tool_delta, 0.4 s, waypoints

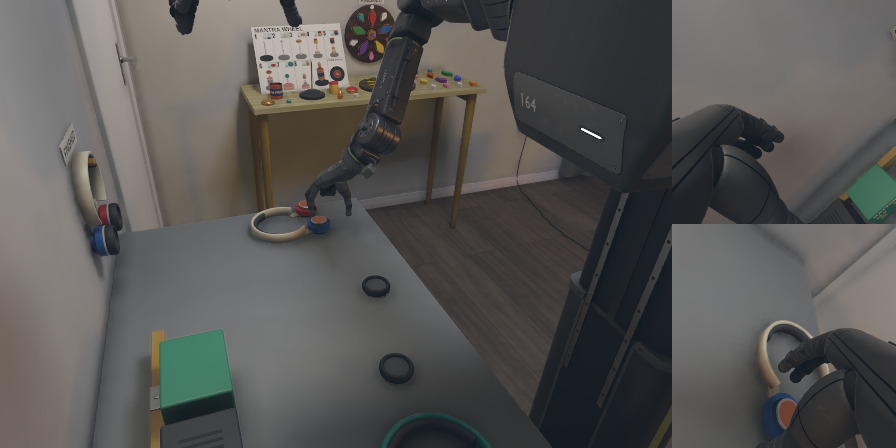R -12 503 906, 0 100 1, -98 0 19, 67, tips 13 -1 105, 20 79 105, 5 79 105, -9 34 55, -18 33 50. L -89 59 474, 0 100 0, 97 0 23, 81, tips 13 10 103, 18 -89 104, 3 -90 105, -11 -90 102, -24 -88 86. Base. Camera 587, 0 51 86, 100 0 0

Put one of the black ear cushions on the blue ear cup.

R548461499500501444501t500500500i500500500m500501500r500500500l500500500 L500500500 B500500500
